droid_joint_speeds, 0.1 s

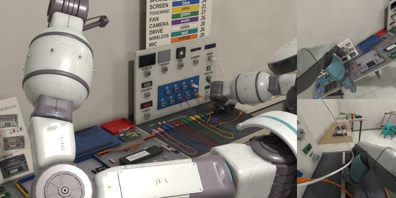R joints 112 49 -100 66 40 -76 151, 932 -610 12, 54 -17 -82, -29 -96 1, 13, tips 24 35 133, 26 81 135, 8 55 93. L joints 130 78 -56 110 86 -98 30, 609 461 482, 0 0 -100, -100 0 0, 119, tips 21 14 152, 30 -130 154, 6 -130 154. Torso joints 380. Base. Camera -397 959 887, 72 -58 -38, -63 -78 1

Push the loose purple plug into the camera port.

[0.01, 0.04, 0.00, 0.04, -0.02, 0.06, -0.06, 0.89, 0.000, 0.000, 0.000, 0.000, 0.000, 0.000, 0.000, 0.000, 0.000, 0.00, 0.00, 0.00, 0.00, 0.00, 0.00, 0.00, 0.00, 0.000, 0.000, 0.000, 0.000, 0.000, 0.000, 0.000, 0.000, 0.000, 0.000, 0.000, 0.000, 0.00]
